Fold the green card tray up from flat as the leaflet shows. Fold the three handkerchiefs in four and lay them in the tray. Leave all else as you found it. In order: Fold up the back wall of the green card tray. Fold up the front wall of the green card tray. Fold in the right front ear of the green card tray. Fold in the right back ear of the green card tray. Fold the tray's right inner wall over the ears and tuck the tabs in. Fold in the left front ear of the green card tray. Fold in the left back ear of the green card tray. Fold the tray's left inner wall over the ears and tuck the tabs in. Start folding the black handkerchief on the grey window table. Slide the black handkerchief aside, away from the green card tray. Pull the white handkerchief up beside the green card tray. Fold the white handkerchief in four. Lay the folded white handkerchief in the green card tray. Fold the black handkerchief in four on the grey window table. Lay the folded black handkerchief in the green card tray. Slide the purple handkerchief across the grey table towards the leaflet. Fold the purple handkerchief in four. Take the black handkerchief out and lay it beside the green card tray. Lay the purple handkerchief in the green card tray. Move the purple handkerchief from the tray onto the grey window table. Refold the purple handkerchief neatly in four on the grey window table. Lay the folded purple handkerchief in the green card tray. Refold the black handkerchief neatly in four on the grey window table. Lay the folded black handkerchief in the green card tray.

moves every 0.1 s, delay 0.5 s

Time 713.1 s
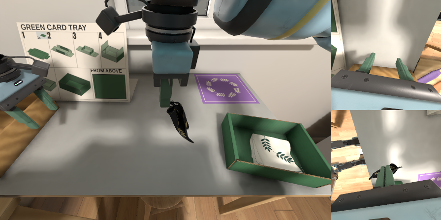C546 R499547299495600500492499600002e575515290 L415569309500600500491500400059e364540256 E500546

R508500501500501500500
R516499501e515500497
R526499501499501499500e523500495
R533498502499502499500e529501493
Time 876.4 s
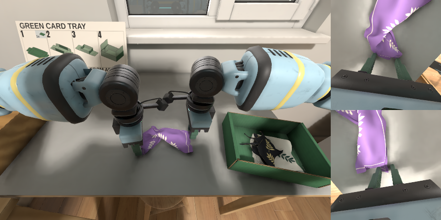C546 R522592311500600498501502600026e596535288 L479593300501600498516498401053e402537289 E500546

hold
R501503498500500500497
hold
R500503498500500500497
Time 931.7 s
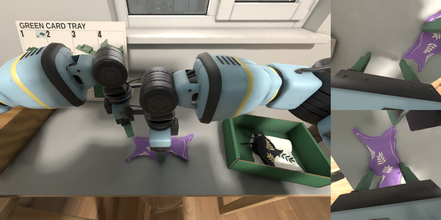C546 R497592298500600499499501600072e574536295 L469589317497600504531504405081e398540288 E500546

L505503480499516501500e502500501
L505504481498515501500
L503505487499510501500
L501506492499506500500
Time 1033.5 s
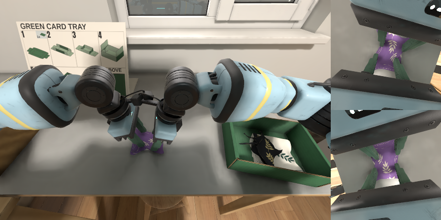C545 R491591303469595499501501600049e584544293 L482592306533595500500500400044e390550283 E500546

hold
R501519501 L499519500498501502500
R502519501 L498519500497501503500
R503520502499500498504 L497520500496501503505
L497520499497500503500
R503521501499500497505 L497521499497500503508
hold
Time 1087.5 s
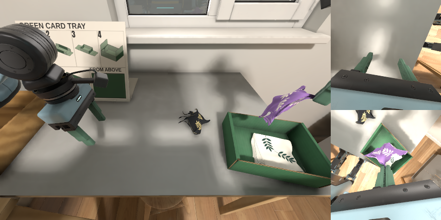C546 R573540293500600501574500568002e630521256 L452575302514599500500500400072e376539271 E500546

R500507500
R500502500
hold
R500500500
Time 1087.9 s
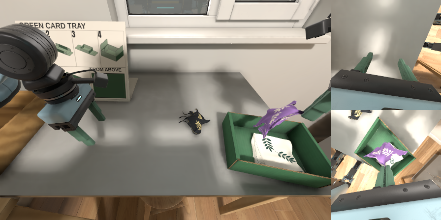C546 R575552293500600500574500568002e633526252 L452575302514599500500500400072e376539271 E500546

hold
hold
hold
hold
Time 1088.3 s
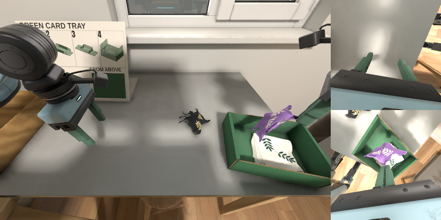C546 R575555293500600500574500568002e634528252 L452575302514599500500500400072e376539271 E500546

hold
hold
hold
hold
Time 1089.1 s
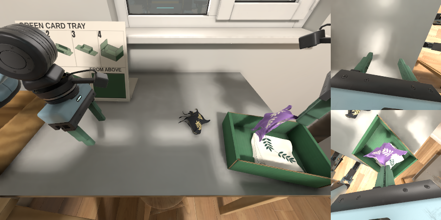C546 R575555293500600500574500568002e634528252 L452575302514599500500500400072e376539271 E500546

R498511502
R498513503
R498514502
R498514502
R499514500
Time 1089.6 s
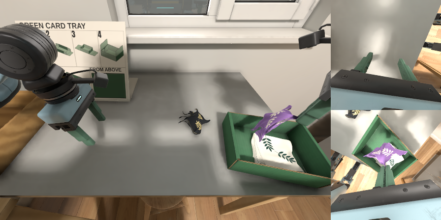C546 R575555293500600500574500568002e634528252 L452575302514599500500500400072e376539271 E500546

R502514497
R504513496
R505512495e505502490
R506512493
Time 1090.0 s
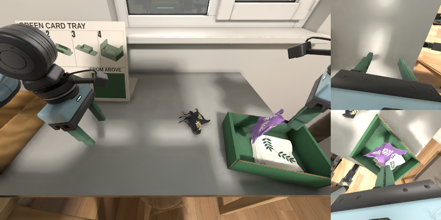C546 R574561294500600500574500568002e634530252 L452575302514599500500500400072e376539271 E500546

R506511493
R507511492
R507511492
R507511492
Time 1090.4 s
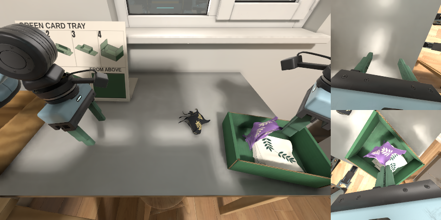C546 R575567293500600500574500568002e636533250 L452575302514599500500500400072e376539271 E500546

R507510493
R507510492
R507511492
R507511492
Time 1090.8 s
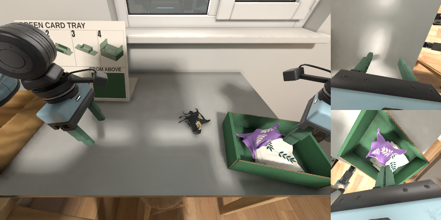C546 R577571290500600500574500567002e638534246 L452575301514599500500500400072e376539270 E500546

R507511492
R507511492
R506511493
R506512494
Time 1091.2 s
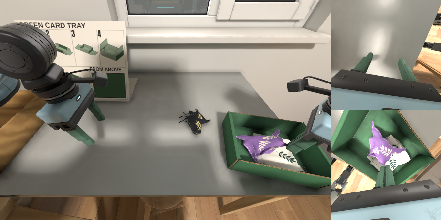C546 R580575287500600500574500567002e640536240 L452575301514599500500500400072e376539270 E500546

R505512495
R504510495
R502507497
R501504499
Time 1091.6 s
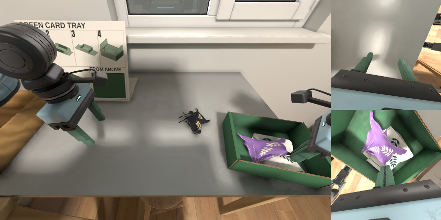C546 R583581283500600500574500567002e642538235 L452575301514599500500500400072e376539270 E500546

hold
hold
hold
R501500498
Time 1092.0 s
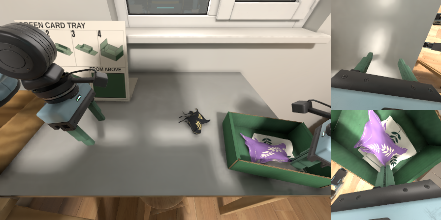C546 R585586281500600500574500567002e643540230 L452575301514599500500500400072e376539270 E500546

R503500497
R504500496
R504500496500500500512
hold
R501500499
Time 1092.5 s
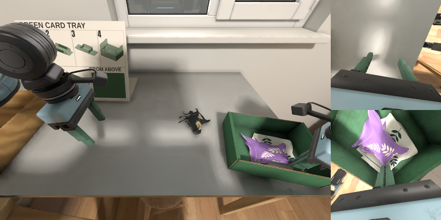C546 R586587281499600500574500567002e644540230 L452575301514599500500500400072e376539271 E500546

hold
hold
hold
R500494500
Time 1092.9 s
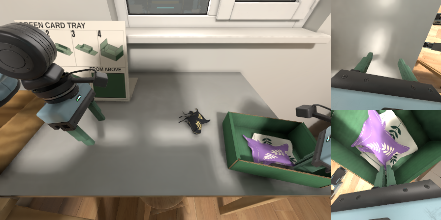C546 R587587279499600500574500567013e644540227 L452575301514599500500500400072e376539271 E500546

R500487500500500500503
R500480501500498500500
R499475502500497500505
R497474504500497500500
R495475507500495500504
R493478509499491500500e494491517
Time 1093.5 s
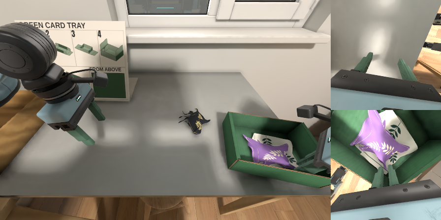C546 R587587279499600500574500567014e644540227 L452575301514599500500500400072e376539271 E500546

R492479511499487500504e494489518
R490481512500485500500
R489483513500485500500
R490486511500488500500
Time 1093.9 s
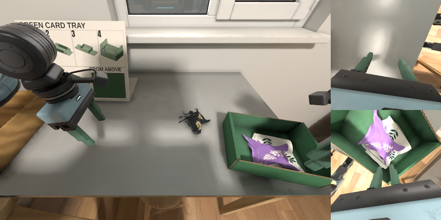C546 R587576280500600501572500570020e644538230 L452575301514599500500500400072e376539271 E500546

R493490508500492500500
R497495504500496500500
hold
R500500500
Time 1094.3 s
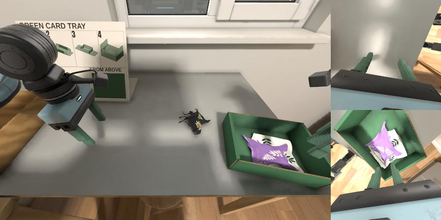C546 R584567284499600500558500581028e641534238 L452575302514599500500500400072e376539271 E500546

hold
R500501500
R502503498500502500500
R504507495500506500496
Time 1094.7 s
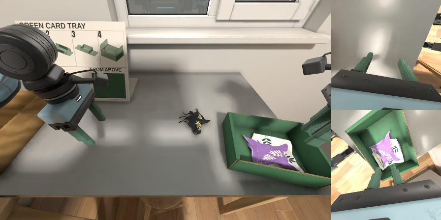C546 R581562288499600500547501588028e639532244 L452575302514599500500500400072e376539271 E500546

R507511491500510500500
R508514489500512500493
R509515488500513500500
R509516489500514500500
R507518490500512500500
R506519492500509500500
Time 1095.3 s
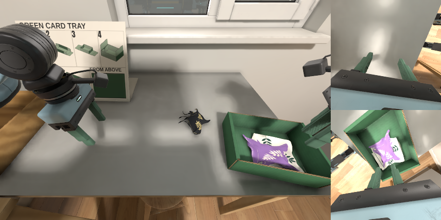C546 R581563287499600500549500587028e640533242 L452575302514599500500500400072e376539270 E500546

R505521494500506500500
R503523495500503500497
R502524497500502500500
R501523498
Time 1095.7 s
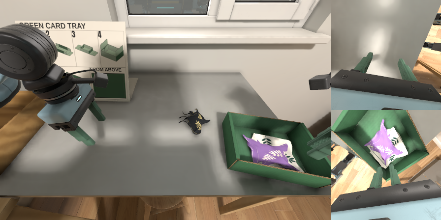C546 R585570282499600500566500575020e642536235 L452575302514599500500500400072e376539271 E500546

R501519499
R501514500
R500507500
hold
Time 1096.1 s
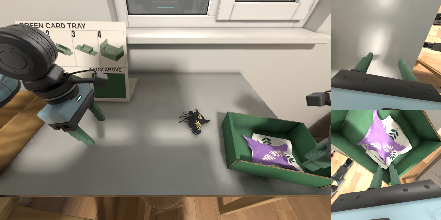C546 R587580279499600500573500568018e644539229 L452575302514599500500500400072e376539271 E500546

R500500500
hold
hold
R500500500500500500492
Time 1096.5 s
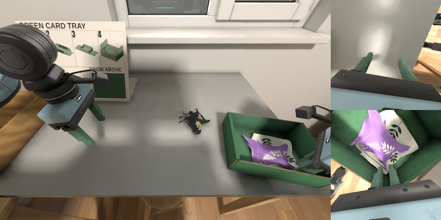C546 R587588279499600500574500567017e644541227 L452575302514599500500500400072e376539271 E500546

hold
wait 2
R500500500500500500491
hold
hold
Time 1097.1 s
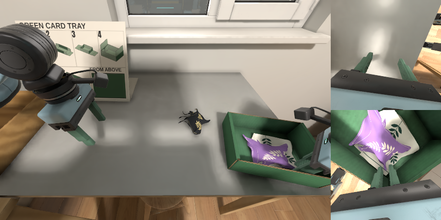C546 R587588279499600500574500567015e644541227 L452575302514599500500500400072e376539271 E500546

hold
hold
hold
hold
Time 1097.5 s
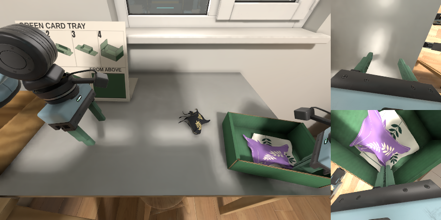C546 R587588279499600500574500567002e644541227 L452575302514599500500500400072e376539271 E500546

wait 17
R500496500
R499491500
R499485501
R498481502
R497480503
R497480504
R497480504
R496480504e497491510 Le500499500
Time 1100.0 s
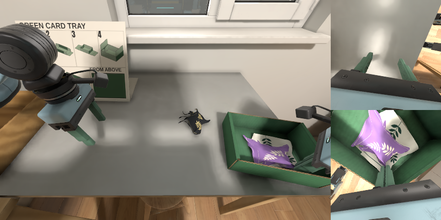C546 R587587279499600500574500567002e644541227 L452575302514599500500500400072e376539271 E500546

R495481505
R495481506
R494482508
R493483508
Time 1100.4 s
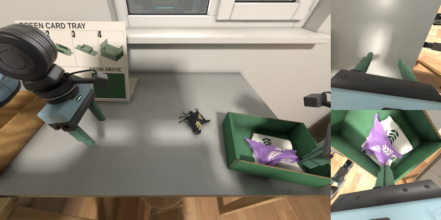C546 R586579280500600500574500568002e644539230 L452575302514599500500500400072e376539271 E500546

R492484509
R492484510500499500500
R492485511
R492485511
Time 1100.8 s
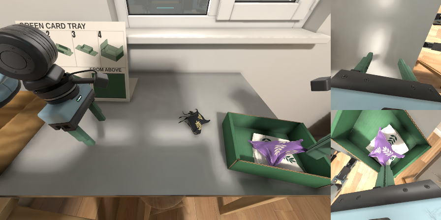C546 R585571282500600500574500568002e642536235 L452575302514599500500500400072e376539271 E500546

R492488512500499500500
R491491513
R490495514501499500500e490492515
R489497516501498500500e491493514
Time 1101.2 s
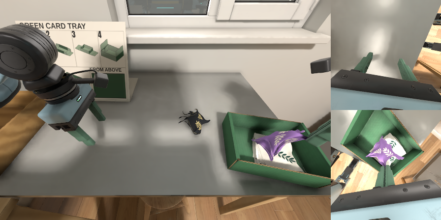C546 R582563285500600500574500568002e639533242 L452575302514599500500500400072e376539271 E500546

R489499517
R489500516500499500500
R491501513500499500500
R494501510500499500500
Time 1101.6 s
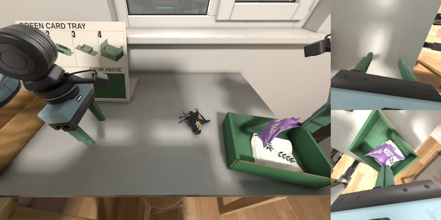C546 R578557290500600500572501569002e636530249 L452575302514599500500500400072e376539271 E500546

R497500505
hold
hold
R500500500
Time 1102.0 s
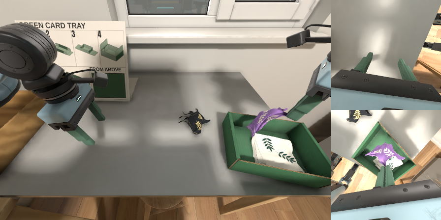C546 R573556297500600500571500570002e632527256 L452575301514599500500500400072e376539270 E500546

hold
hold
hold
hold
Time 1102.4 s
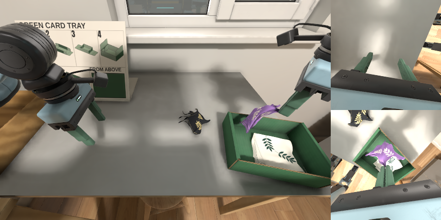C546 R571556301500600500570500571002e630527258 L452575301514599500500500400072e376539270 E500546

hold
hold
hold
hold
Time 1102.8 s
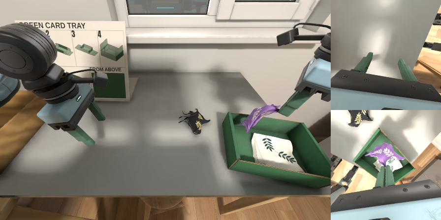C546 R571556301500600500571500571002e630527258 L452575301514599500500500400072e376539270 E500546

hold
hold
hold
hold
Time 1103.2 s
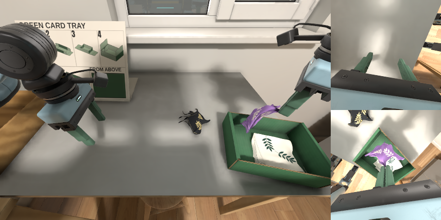C546 R571556301500600500570500571002e630527258 L452575301514599500500500400072e376539270 E500546

R500502500
R500506501
R499509502
R499511502
R499512501
R500513501
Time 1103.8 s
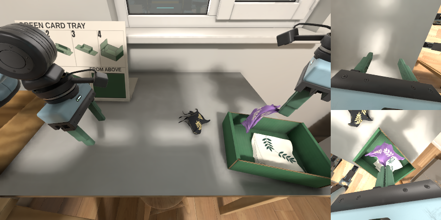C546 R571556301500600500570500571002e630527258 L452575301514599500500500400072e376539270 E500546

R500512501
R501512500
R502512498
R503512496
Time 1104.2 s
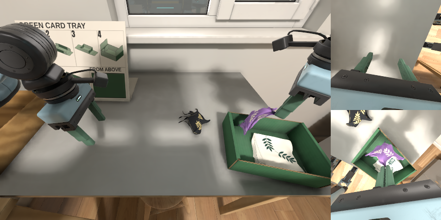C546 R571559301500600500570500571002e630529258 L452575301514599500500500400072e376539270 E500546

R503510495
R504509494
R506508493
R506506492
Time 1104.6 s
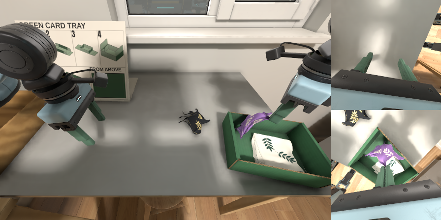C546 R571565302500600500571500571002e631531258 L452575301514599500500500400072e376539270 E500546

R506505491
R507505491
R507505491
R507505491
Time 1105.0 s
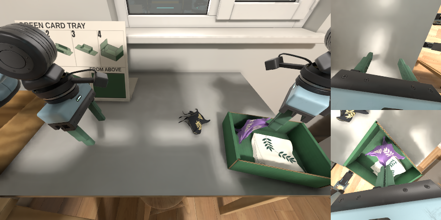C546 R572569299500600500571500571002e633533255 L452575301514599500500500400072e376539270 E500546

R507505490
R507505490
R507505491500501500500
R507504492
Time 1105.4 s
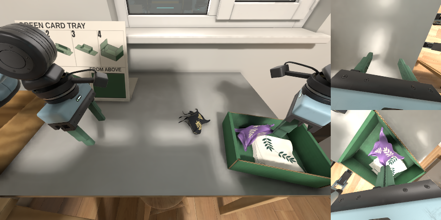C546 R575572296500600500571500571002e636535251 L452575301514599500500500400072e376539270 E500546

R506503493
R504502495
R502501497
hold
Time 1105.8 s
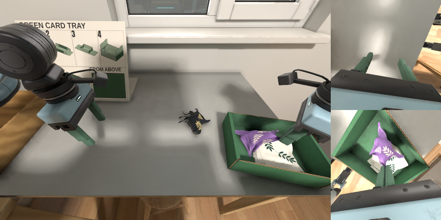C546 R578574291499600500571500571002e638536246 L452575301514599500500500400072e376539270 E500546

hold
hold
hold
hold
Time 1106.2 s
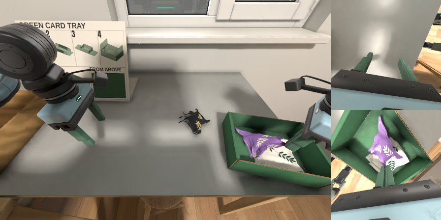C546 R580576289499600500571500570002e640537242 L452575301514599500500500400072e376539270 E500546

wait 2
R501502499
R503505497500501500500
R504507495
R505509493
R505509493500501500500
R505509493
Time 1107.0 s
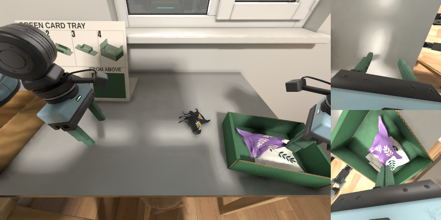C546 R581576288499600500571500570002e640537242 L452575301514599500500500400072e376539270 E500546

R506508492500501500500
R507507491
R507506491500501500500
R507506492
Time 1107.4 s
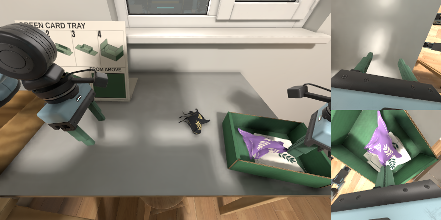C546 R582579286500600500572500569002e641538238 L452575301514599500500500400072e376539270 E500546

R507507492
R507506491
R506505493
R504503495
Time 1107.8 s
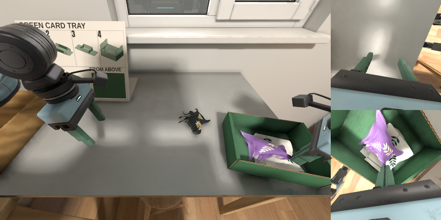C546 R585583282499600500573500568002e643539233 L452575301514599500500500400072e376539270 E500546

R502502497
R501501499500501500500
R500500500
hold
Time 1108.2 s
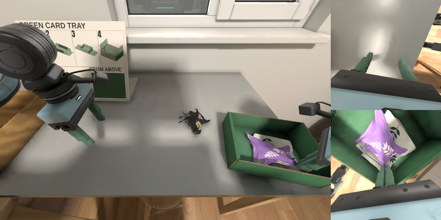C546 R588585279499600500573500568002e644540227 L452575301514599500500500400072e376539270 E500546

R500499501
R499493501
R498486501
R497479503
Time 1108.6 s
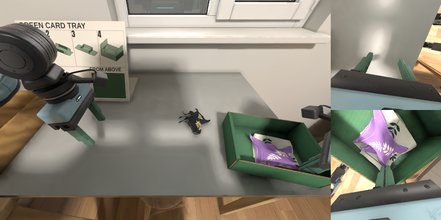C546 R589586278499600500574500567002e645541225 L452575301514599500500500400072e376539270 E500546

R495474505
R494471506e497490517
R494470507e495488517 Le500498500
R493471508e494488518
R492472508
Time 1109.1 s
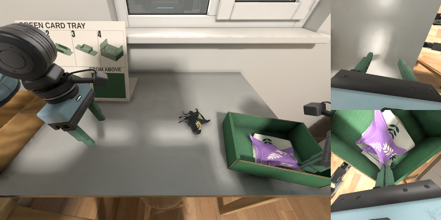C546 R588583278499600501574500567002e644540226 L452575301514599500500500400072e376539270 E500546

R491472509500501500500
R491473509
R491473510500502500500
R490473510500502500500
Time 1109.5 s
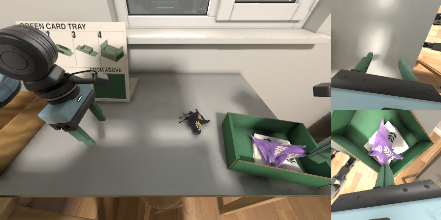C546 R586573280500600500574500567002e643537232 L452576302514599500500500400072e376539271 E500546

R489474510500502500500
R487477509500502500500
R484481508500503500500e487485518
R480486507500504500500e486484517
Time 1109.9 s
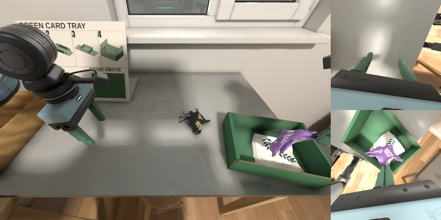C546 R583560284500600500574500567002e640532241 L452575302514599500500500400072e376538270 E500546

R476491506500504500500
R472494505500505500500
R470496505500505500500
R470497504501505500500
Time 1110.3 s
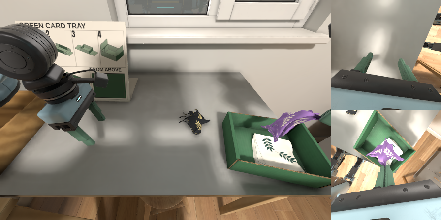C546 R578548288500600500577500564002e635527249 L452575302514599500500500400072e376538270 E500546

R470498504501505501500
R470498504500505501500
R470498504500505500500
R469498504500505500500e478488516
